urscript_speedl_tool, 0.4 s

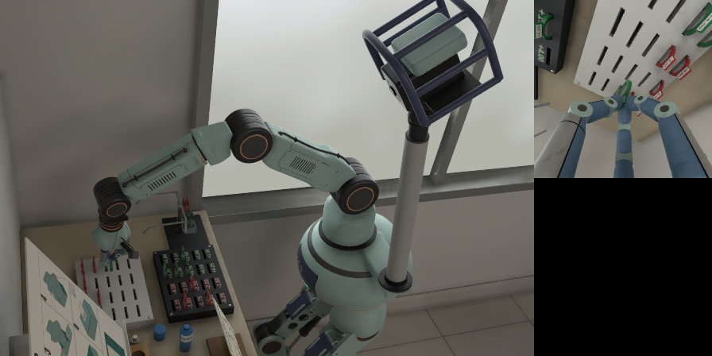R -254 1264 1272, -7 97 21, -95 0 -30, 0, tips 0 -7 146, 5 6 144, -5 5 145. Base. Camera 1383, 8 60 80, 99 -12 0

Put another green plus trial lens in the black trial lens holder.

speedl(in_tool([-0.070, -0.206, -0.018, -0.06, 0.01, 0.01]), a=5)
rq_move(201)
set_thumb([0.000, 0.000, 0.000])
set_index([0.000, 0.000, 0.000])
set_middle([0.000, 0.000, 0.000])
set_base([0.000, 0.000, 0.000])
